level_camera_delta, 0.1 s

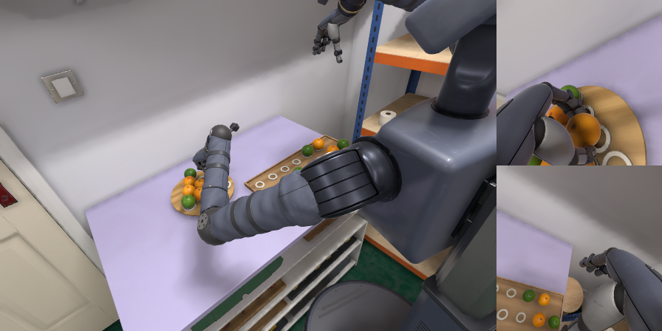R 219 253 844, 0 100 0, -38 0 92, 96, tips 15 -12 123, 21 106 124, 4 106 125, -13 107 122, -28 104 102. L -219 625 786, 0 100 0, 84 0 -54, 42, tips 15 -17 124, 24 -74 125, 6 -74 125, -10 -43 56, -22 -41 51. Base. Camera 706, -7 62 78, 99 11 0

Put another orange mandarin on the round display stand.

R500500500 L500521497499499501485t502482497i499508498m500509497r500500500l501501501 B500500500
